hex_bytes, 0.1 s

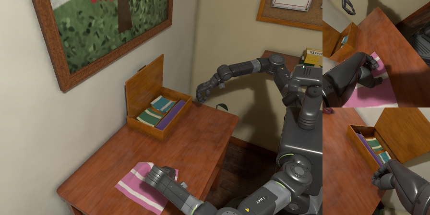R 250 860 1151, 0 100 0, -99 0 11, 0, tips 15 41 124, 21 51 126, 4 49 125, -12 51 122, -28 53 109. L 37 947 622, 1 100 0, -36 0 -93, 32, tips 15 -23 125, 21 -70 126, 4 -70 126, -12 -71 122, -28 -73 110. Camera 982, 0 62 78, 100 0 0

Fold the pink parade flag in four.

800800800800800800FFF8008008008008008008008008008008008008008008007FC8018197F780C856A9A800800800800800800800800800800800800800800800
